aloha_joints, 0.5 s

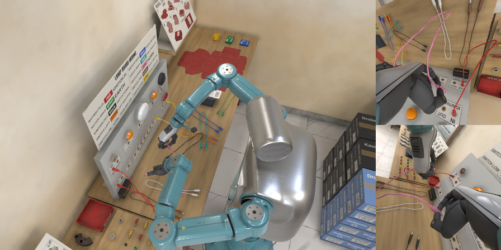R joints 105 37 -103 107 78 -47 29, 493 -66 236, 1 0 -100, 67 74 0, 0, tips 18 36 105, 19 57 107, 6 45 63. L joints 88 32 -89 120 39 -81 -40, 519 107 247, 86 36 -36, 0 71 71, 1, tips 18 -34 106, 21 -56 108, 7 -45 62. Torso joints 355. Base. Camera 154 635 1329, 20 -61 -77, -95 -32 0
[1.534, 0.565, -1.556, 2.102, 0.684, -1.412, -0.694, 0.01, 0.018, -0.034, 0.106, 0.021, -0.056, 0.108, 0.007, -0.045, 0.062, 1.831, 0.650, -1.797, 1.875, 1.359, -0.821, 0.506, 0.00, 0.018, 0.036, 0.105, 0.019, 0.057, 0.107, 0.006, 0.045, 0.063, 0.355, 0.000, 0.000, 0.000]

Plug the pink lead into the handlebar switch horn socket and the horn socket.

[1.534, 0.563, -1.556, 2.101, 0.684, -1.413, -0.693, 0.00, 0.020, -0.044, 0.102, 0.021, -0.046, 0.101, 0.007, -0.045, 0.062, 1.831, 0.652, -1.797, 1.875, 1.359, -0.820, 0.505, 0.00, 0.020, 0.049, 0.098, 0.022, 0.044, 0.098, 0.006, 0.045, 0.063, 0.355, 0.000, -0.132, 0.000]
